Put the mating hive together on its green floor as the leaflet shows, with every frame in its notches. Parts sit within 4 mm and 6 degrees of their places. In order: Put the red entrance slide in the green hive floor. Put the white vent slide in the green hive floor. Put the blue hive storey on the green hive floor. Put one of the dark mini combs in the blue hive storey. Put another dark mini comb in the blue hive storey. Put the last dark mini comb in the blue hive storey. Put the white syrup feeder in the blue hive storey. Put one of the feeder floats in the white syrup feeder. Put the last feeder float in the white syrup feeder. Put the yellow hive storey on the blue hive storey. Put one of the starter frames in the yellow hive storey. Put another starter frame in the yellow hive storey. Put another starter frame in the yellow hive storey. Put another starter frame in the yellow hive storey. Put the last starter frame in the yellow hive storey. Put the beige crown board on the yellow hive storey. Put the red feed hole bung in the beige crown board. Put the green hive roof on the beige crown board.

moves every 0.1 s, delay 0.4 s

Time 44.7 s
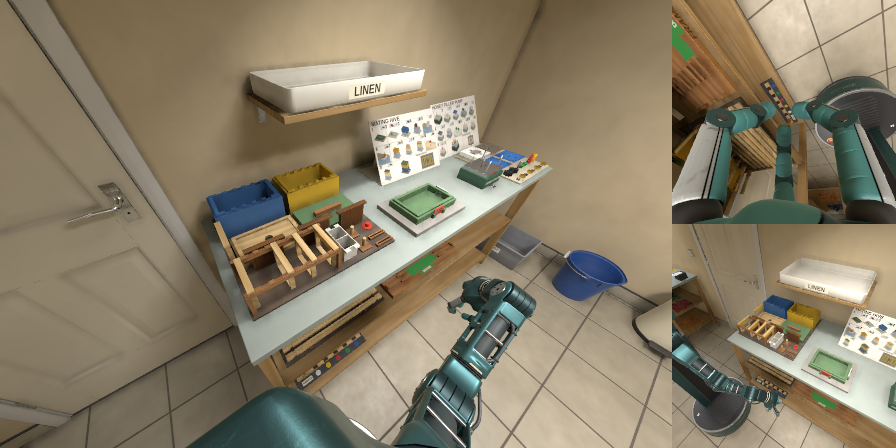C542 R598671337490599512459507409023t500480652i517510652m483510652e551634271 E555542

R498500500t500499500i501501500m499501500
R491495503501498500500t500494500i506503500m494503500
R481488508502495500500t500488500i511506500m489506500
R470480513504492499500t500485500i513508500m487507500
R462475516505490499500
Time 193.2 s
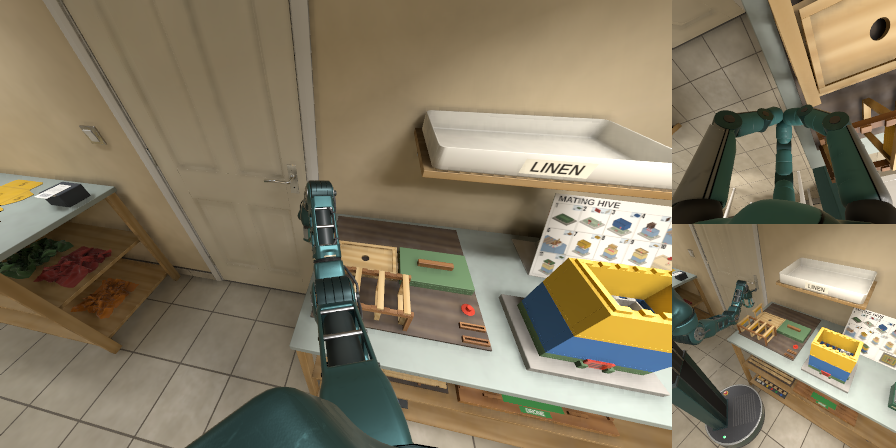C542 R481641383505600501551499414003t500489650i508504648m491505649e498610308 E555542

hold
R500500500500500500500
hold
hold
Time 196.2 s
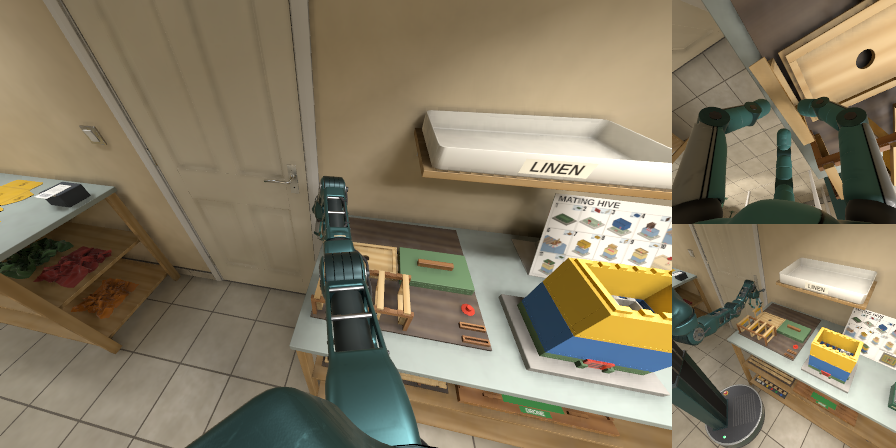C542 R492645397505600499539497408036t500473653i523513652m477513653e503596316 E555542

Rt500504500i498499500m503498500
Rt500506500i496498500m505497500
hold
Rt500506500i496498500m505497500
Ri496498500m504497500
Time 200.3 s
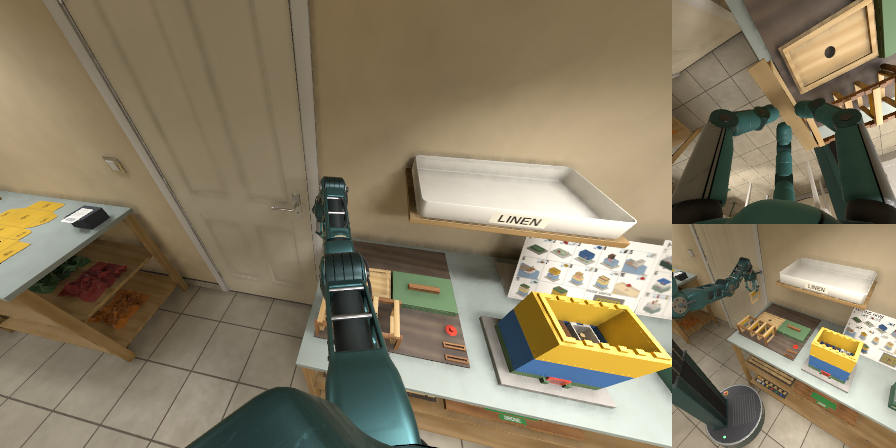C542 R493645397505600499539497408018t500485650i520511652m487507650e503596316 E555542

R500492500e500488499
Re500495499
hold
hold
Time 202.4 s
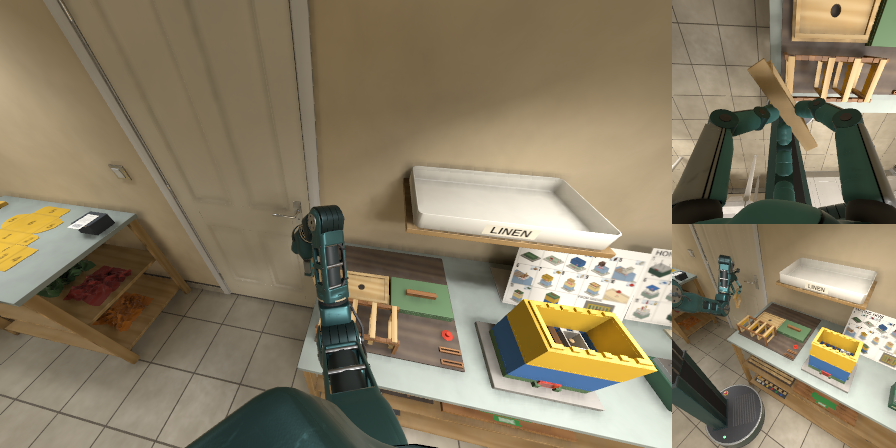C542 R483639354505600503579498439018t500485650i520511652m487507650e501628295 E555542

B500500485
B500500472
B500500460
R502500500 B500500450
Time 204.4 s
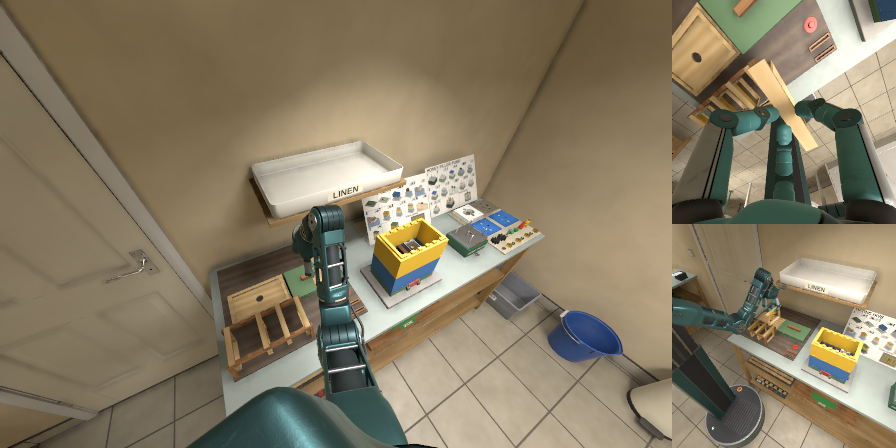C542 R483639354505600502579498438018t500485650i520511652m487507650e501628295 E555542

B521500497
B537500495
B548500492
B553500491
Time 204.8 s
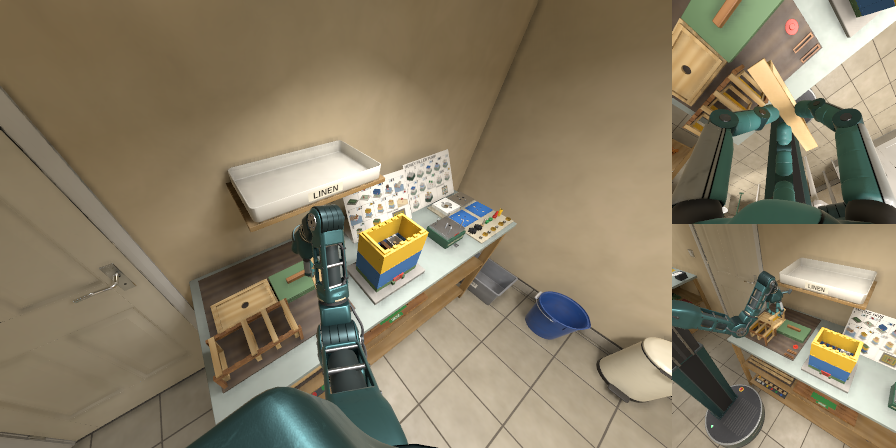C542 R483639354504600502579498438018t500485650i520511652m487507650e501628295 E555542

B550499491
R500499500500499500500 B541500492
R495498496 B525500496
B509500499
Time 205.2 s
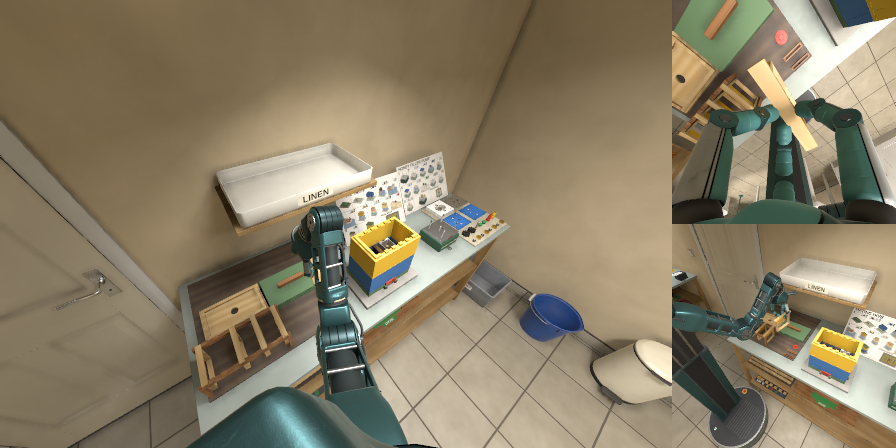C542 R483639354505600503579498438018t500485650i520511652m487507650e503628296 E555542

hold
hold
hold
hold
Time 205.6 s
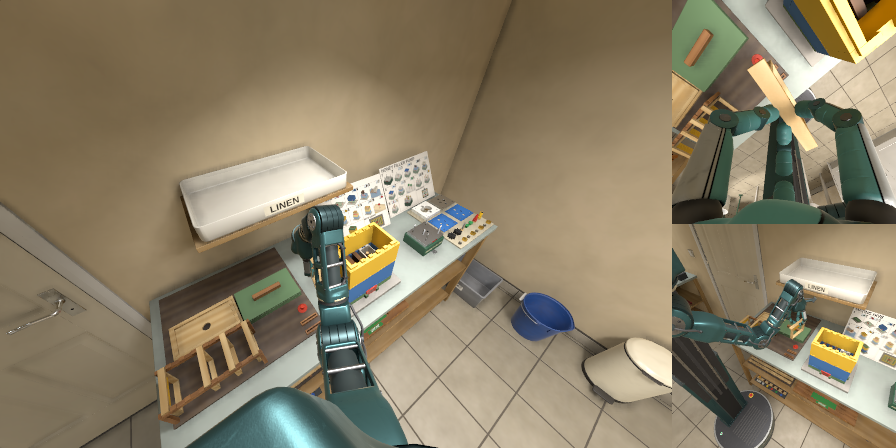C542 R482640353504600502579498439018t500485650i520511652m487507650e499628294 E555542

hold
hold
hold
hold
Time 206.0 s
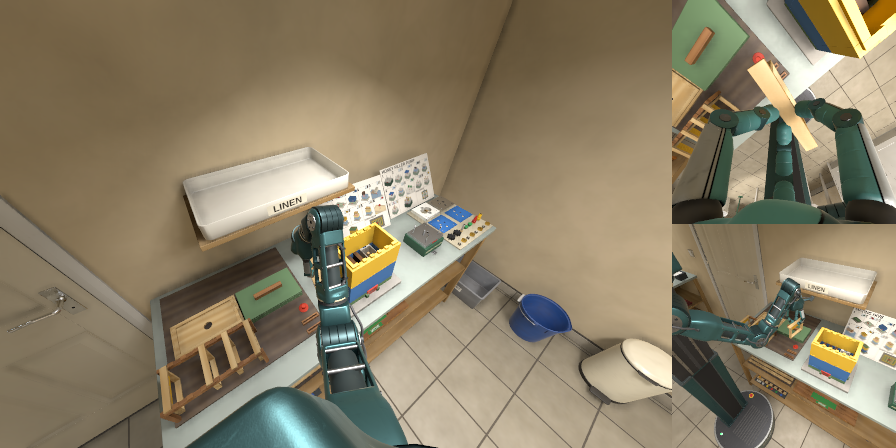C542 R483639354505600503579498439018t500485650i520511652m487507650e503628296 E555542

hold
R507496507500498500500
R515491515500497500500
R523486524500495499500
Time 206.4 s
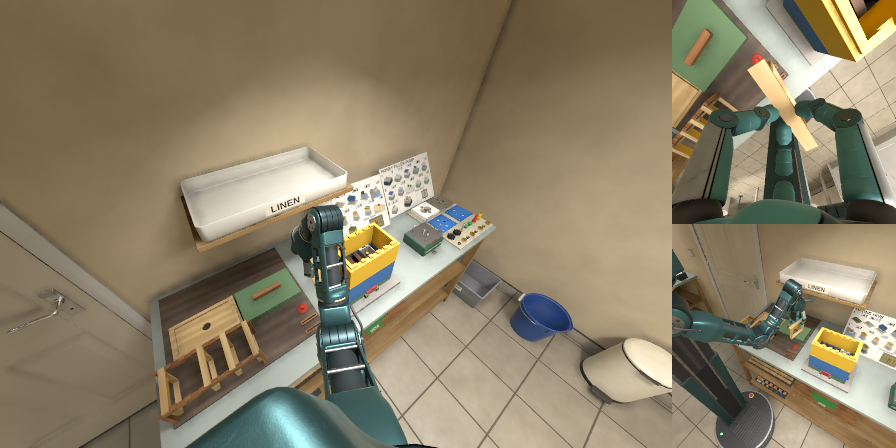C542 R482639353505600502579498439018t500485650i520511652m487507650e501628295 E555542

R527482529501494499500
R530479532501493499500
R531479533501492499500
R531479534501492498500
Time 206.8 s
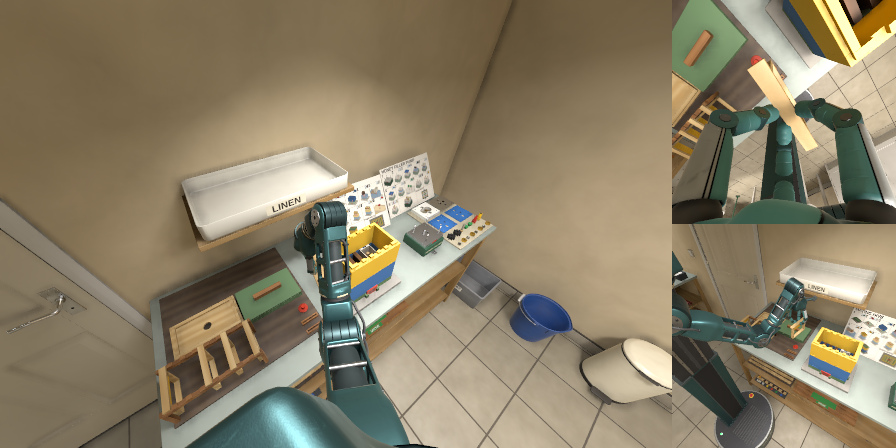C542 R485638356505600503581498441018t500485650i520511652m487507650e503626298 E555542

R530481532501493498500
R526490528501494499500
R521501522501495499500
R512511513
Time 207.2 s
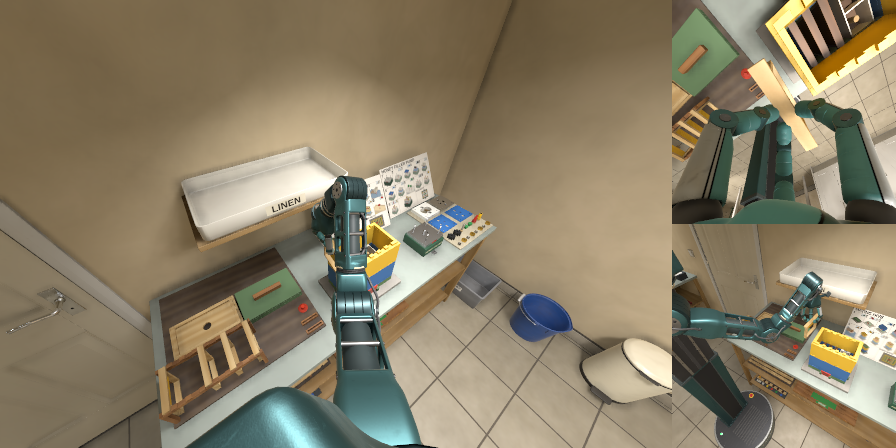C542 R497630370506600504586496450018t500485650i520511652m487507650e510613308 E555542

R505515505500499500500
R501511501
hold
hold
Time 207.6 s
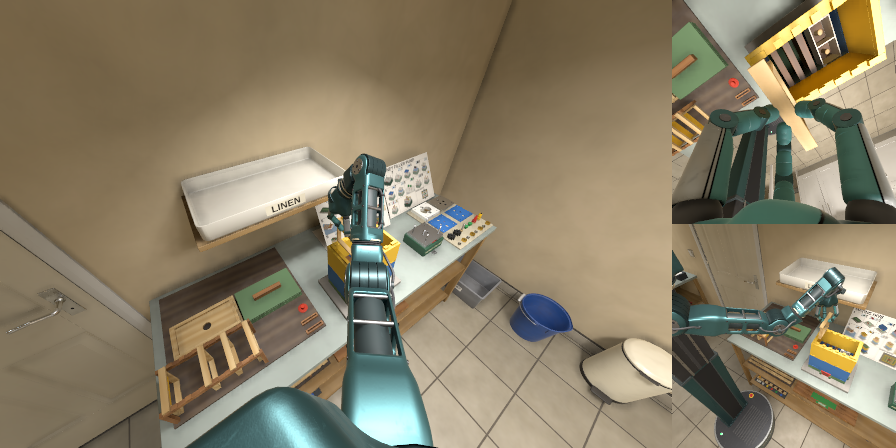C542 R508625382508600505591495458018t500485650i520511652m487507650e516600314 E555542

hold
hold
R500503500
R500506500501500499500
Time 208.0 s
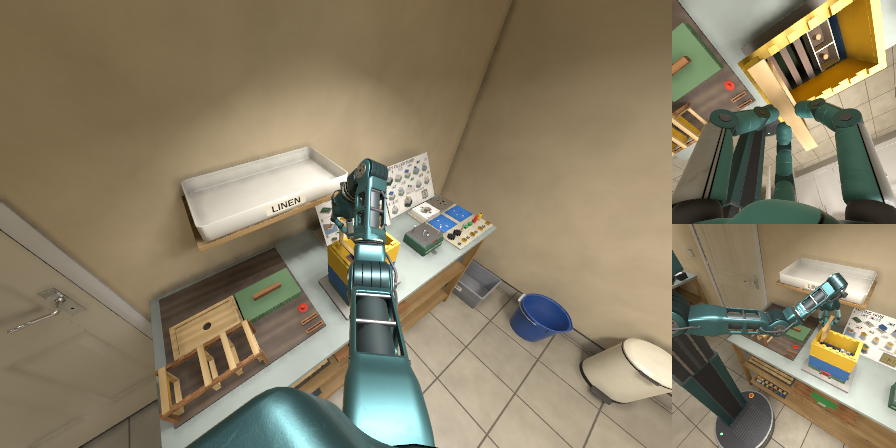C542 R510630383508600505591495459018t500485650i520511652m487507650e517600314 E555542

R500512500
R499518500
R500525500
R500530500
R501532500
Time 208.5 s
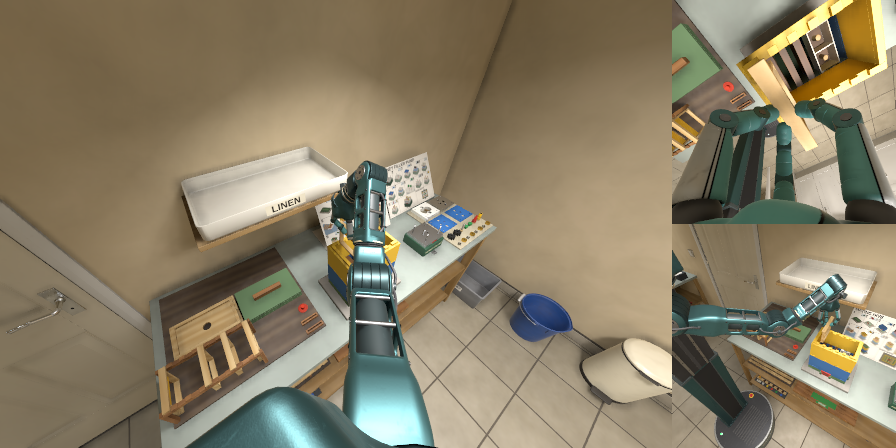C542 R510631383508599506591495459018t500485650i520511652m487507650e517601314 E555542

R500531500
R500525500
R500519499
R500510500
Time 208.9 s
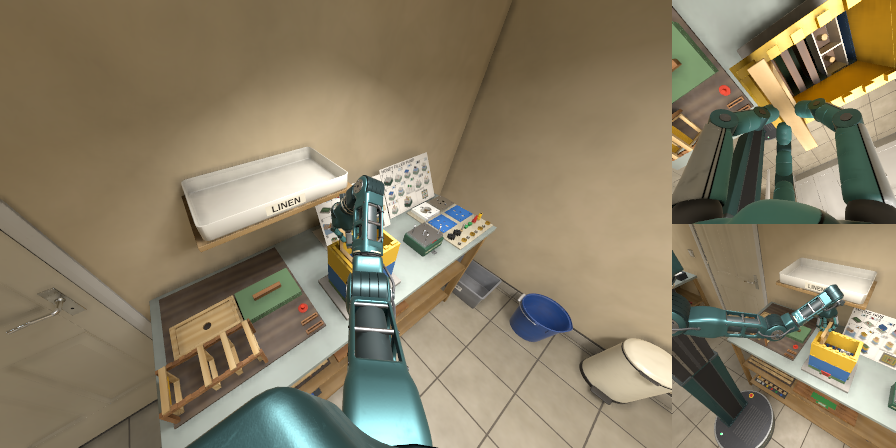C542 R510643384509599505591494459018t500485650i520511652m487507650e516606312 E555542

hold
hold
hold
hold
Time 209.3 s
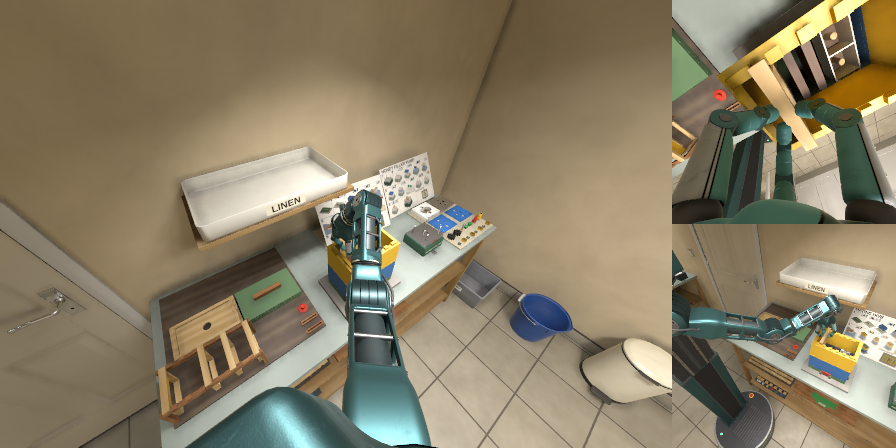C542 R510653383509599505591494459018t500485650i520511652m487507650e516610309 E555542

R500500499
R500499499
hold
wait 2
R501500500499500500500
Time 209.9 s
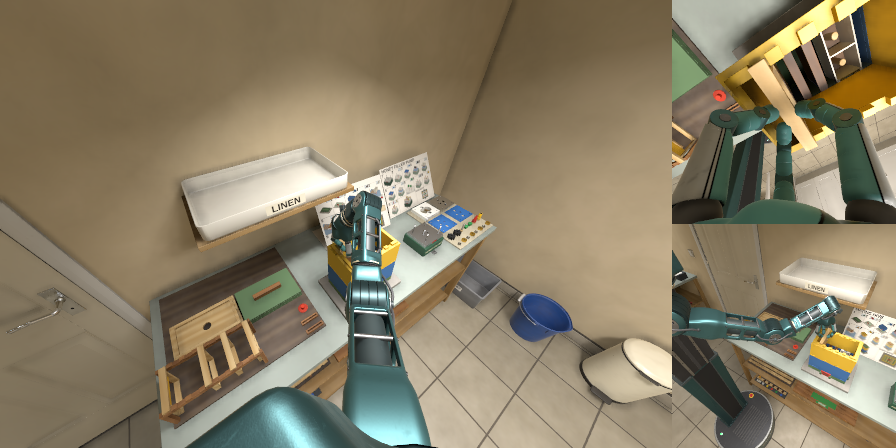C542 R510653383509599506591495459018t500485650i520511652m487507650e516611309 E555542

R501501500
R500504500
R500506500
R500507500
R500506500
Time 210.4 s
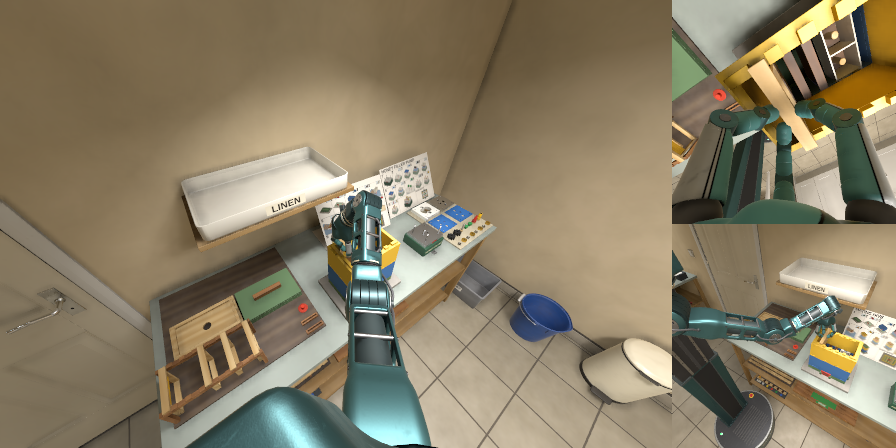C542 R510653383509600505591494459018t500485650i520511652m487507650e516610309 E555542

R500504500
hold
R500500500
hold
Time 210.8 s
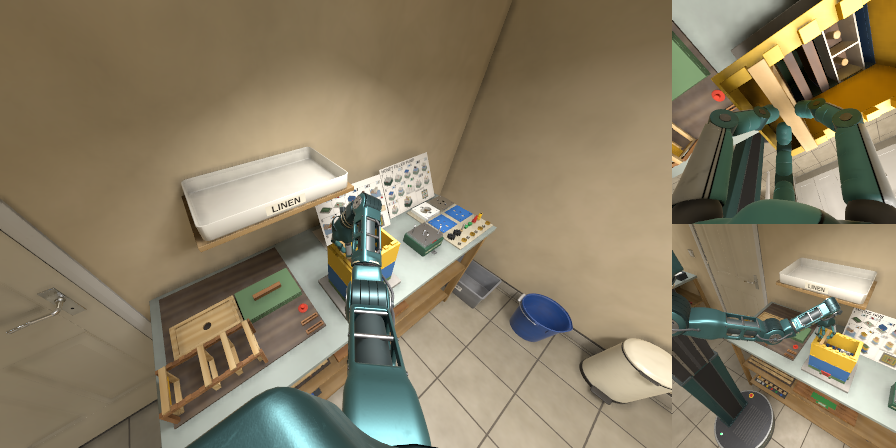C542 R510655384509600505591494459018t500485650i520511652m487507650e516611309 E555542

hold
Rt500501500i491495497m503499499
Rt500495501i497498499m497502501
Rt500492502i501500500m493504502
Rt500492502m492505502
Rt500493502m493504502
Rt500497500m495503501
Rt500499500m495503501
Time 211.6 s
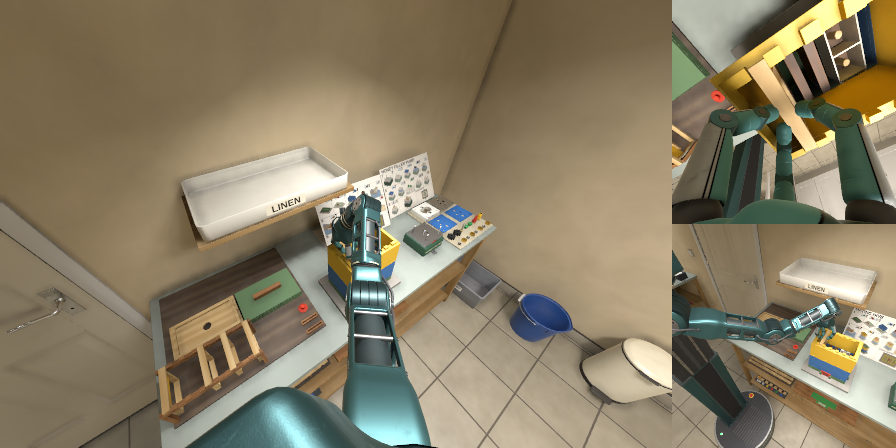C542 R510656384509600505591494459019t500485651i520511652m487507650e516611309 E555542

Rt500501500
Rt500501500
hold
hold
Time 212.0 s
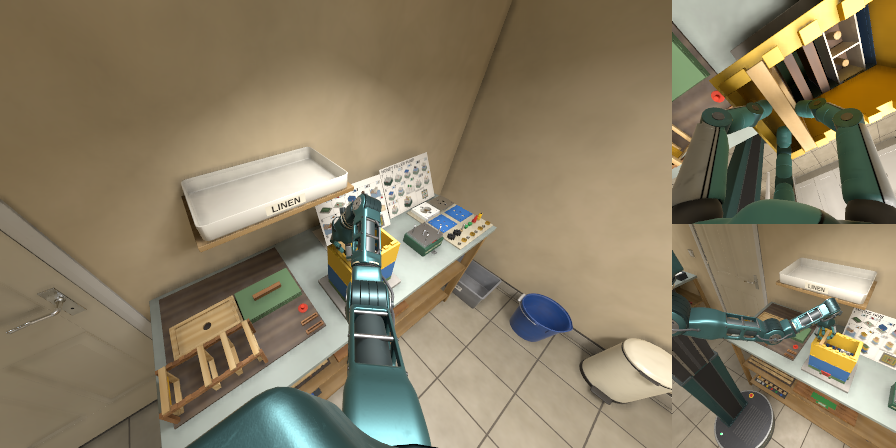C542 R510656384509600505591494459031t500475653i520512652m480511652e516611309 E555542

R499491499t500497500i503502500m494504501
R498482499m493504501
R495481496500501501500m496502501
R489487491500501502500m501499500
R480490485500501503500
R473492479500501503500
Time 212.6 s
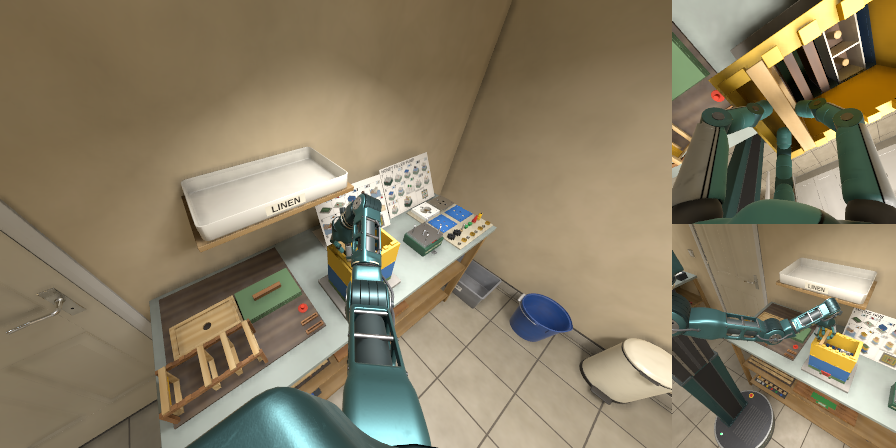C542 R510655383509600504591494459033t500476653i521512652m478513652e516610309 E555542

R469500475500501503500
R469511474499500503500
R474524478
R481532484
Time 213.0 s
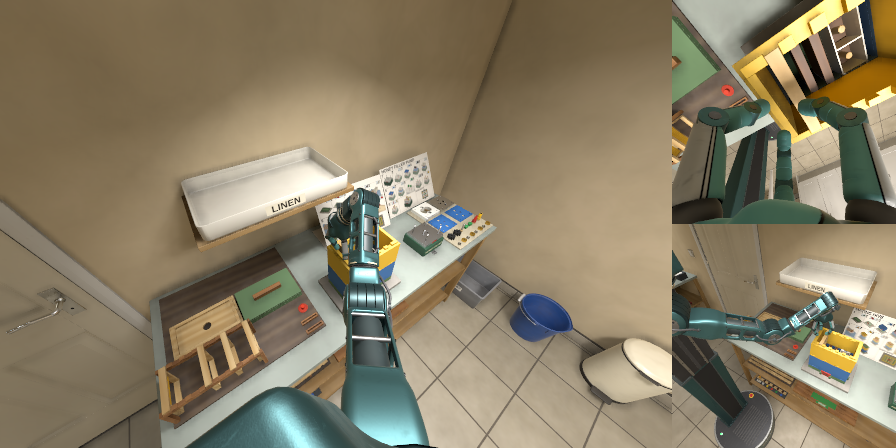C542 R505648380506600505591497458038t500473653i523513652m475514653e514613308 E555542

R487531489
R492523493
R496512496
hold
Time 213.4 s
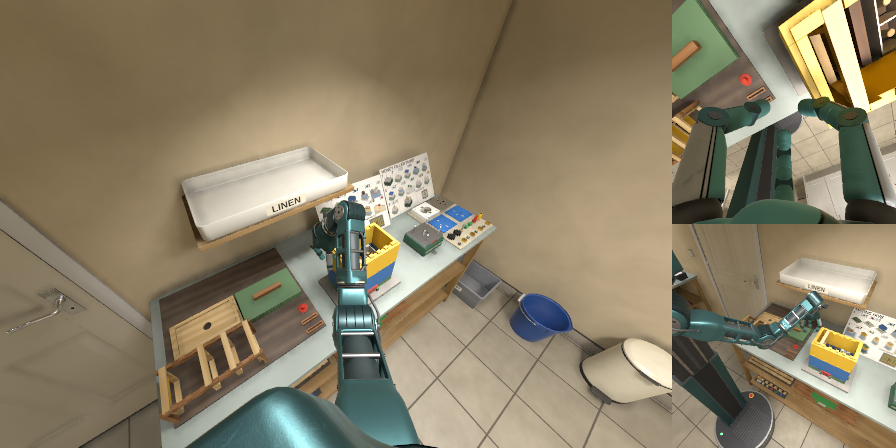C542 R494651371502600504590500457038t500473653i523513652m476514653e509623300 E555542

hold
hold
B498500500
B492500500
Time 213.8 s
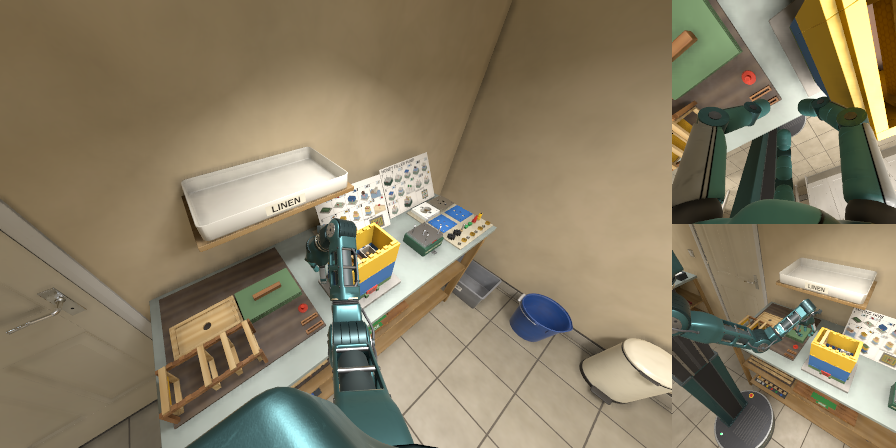C542 R488662366502600504590500457038t500473653i523513652m476514653e507629295 E555542

R500500500 B484500500
R498500499500500499500 B475500500
B467500500
B459500499
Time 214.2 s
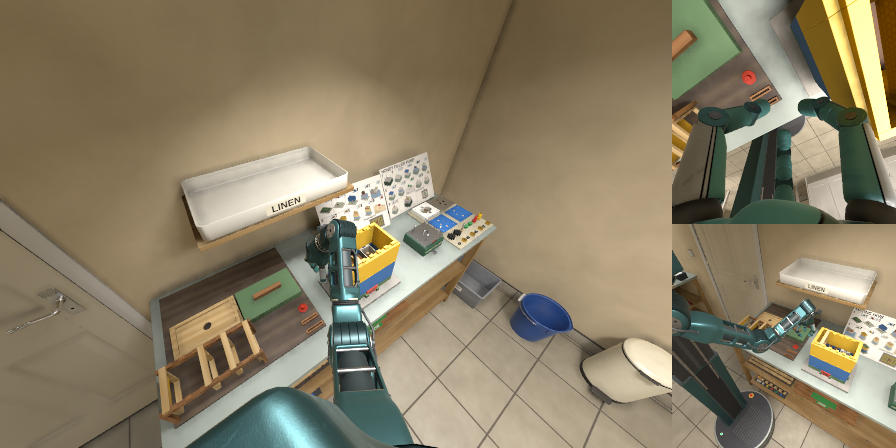C542 R488662366502600504590500457038t500473653i523513652m476514653e507629295 E555542

R498499498 B452500499
B446500499
B441500499
B436500499
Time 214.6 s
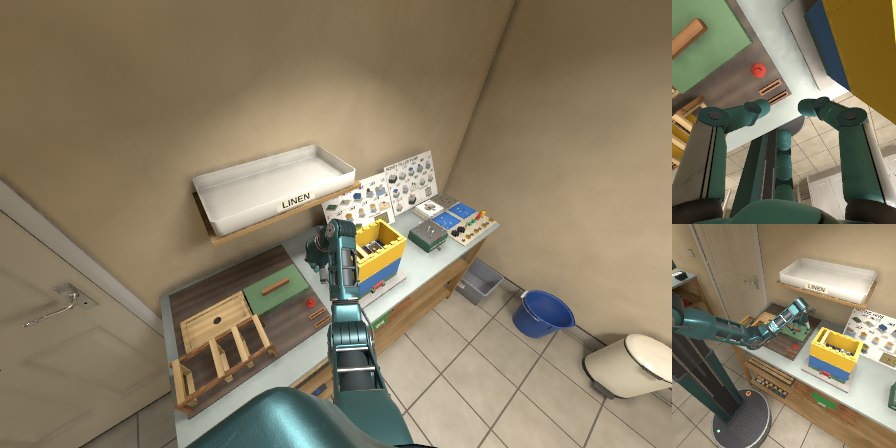C542 R488663366503600504590499457038t500473653i523513652m476514653e508629296 E555542

B432500499
B430500499
R499499499 B429500499
B428500499
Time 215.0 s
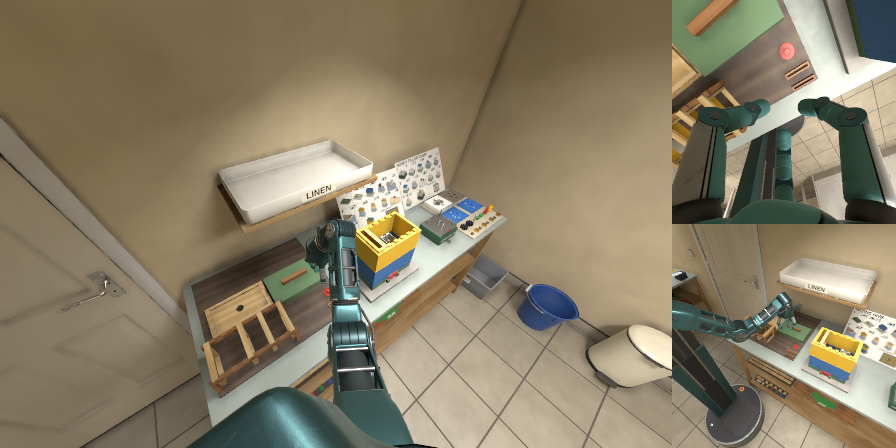C542 R488663366503600504590499457038t500473653i523513652m476514653e509629297 E555542

B428500499
B430500500
B433500500
B438500499
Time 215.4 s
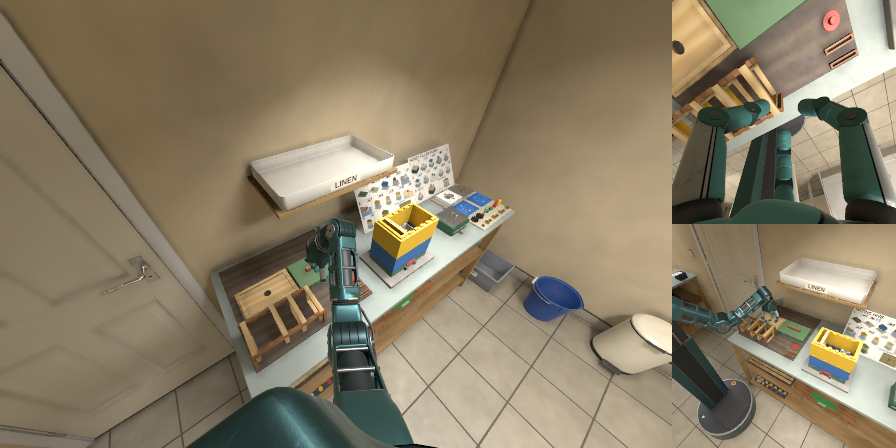C542 R489662366503600504590499457038t500473653i523513652m476514653e510629297 E555542

B442500499
B448500499
B454500500
B461500500
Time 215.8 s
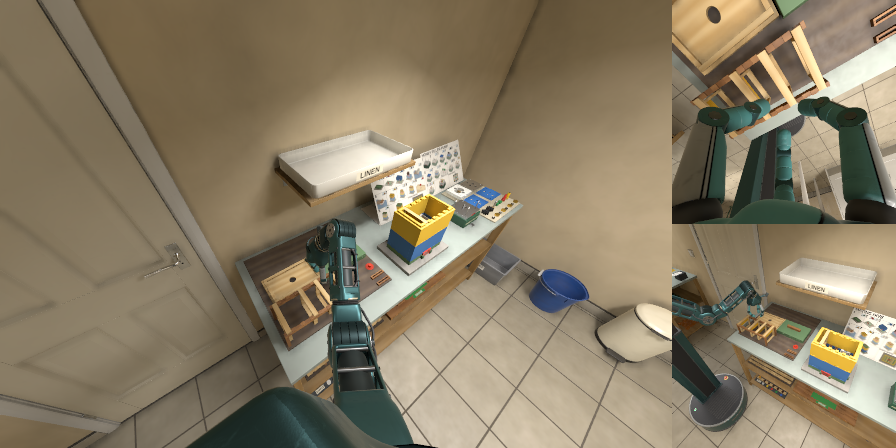C542 R489662366503600504590499457038t500473653i523513652m476514653e507629295 E555542

B469500500
B477500499
B486500499
hold
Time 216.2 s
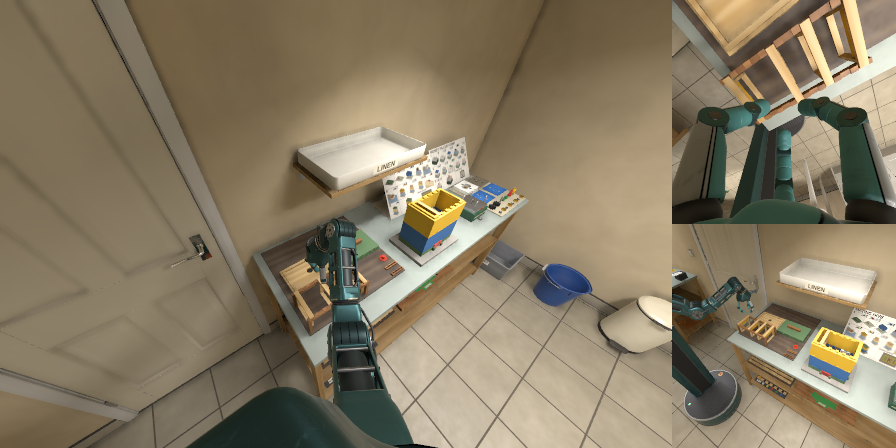C542 R489662366503600504590499457038t500473653i523513652m476514653e509629297 E555542

hold
hold
hold
hold
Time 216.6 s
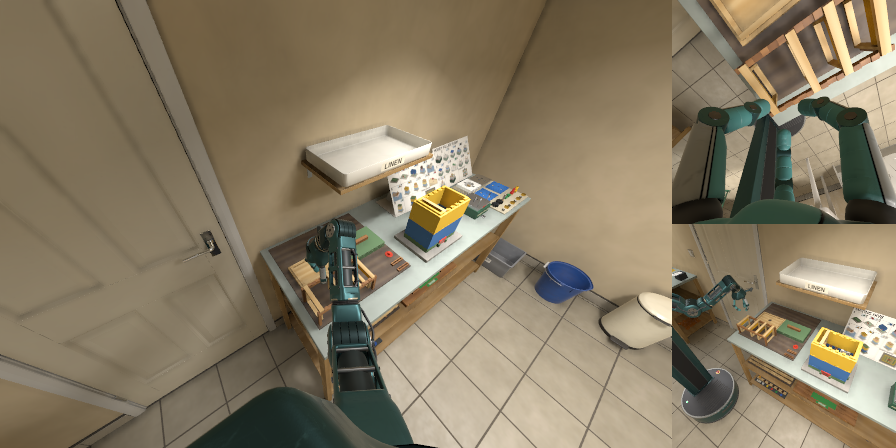C542 R489662366503600504590499457038t500473653i523513652m476514653e508629296 E555542

hold
hold
hold
hold
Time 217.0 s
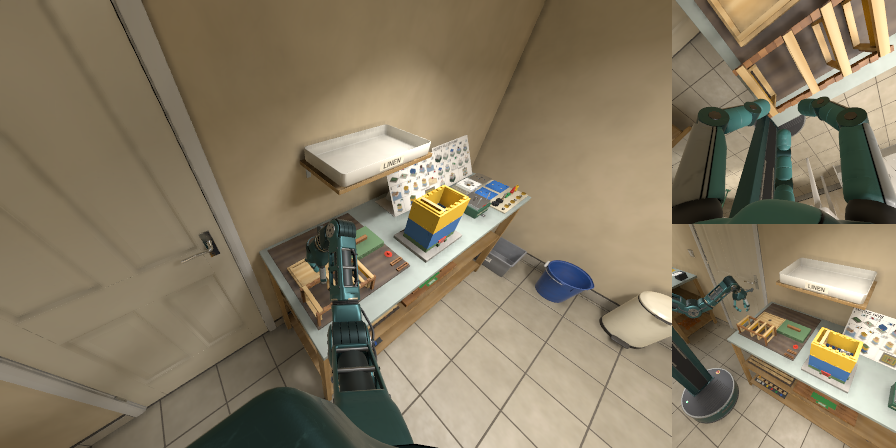C542 R488663366503600504590499457038t500473653i523513652m476514653e506629295 E555542

R497508498
R491518495
R485528492500499500500
R482535490500498499500
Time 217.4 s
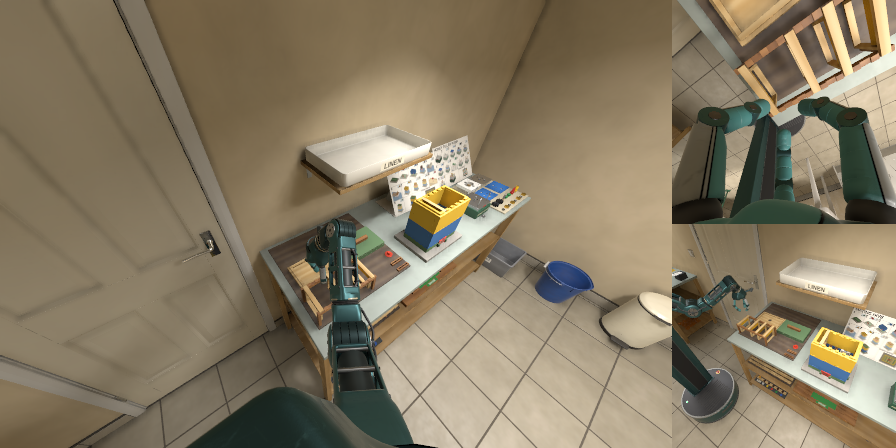C542 R489662366503600504590499457038t500473653i523513652m476514653e507629295 E555542

R481539489
R482537490499499500500
R485530492
R489523494500499500500
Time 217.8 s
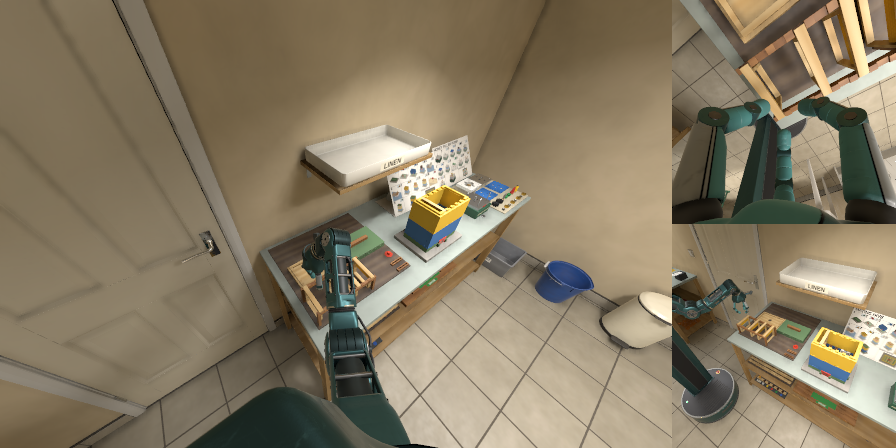C542 R484671364503600504591499458038t500473653i523513652m476514653e506631292 E555542

R495517496
R498513498
R499507500
R500503500
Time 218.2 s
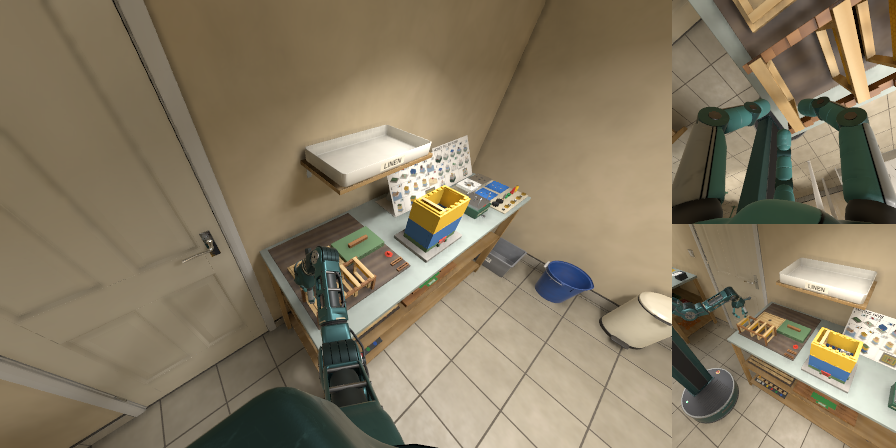C542 R477685360504600502591498459038t500473653i523513652m476514653e502635287 E555542

hold
hold
R500502500
R499506500
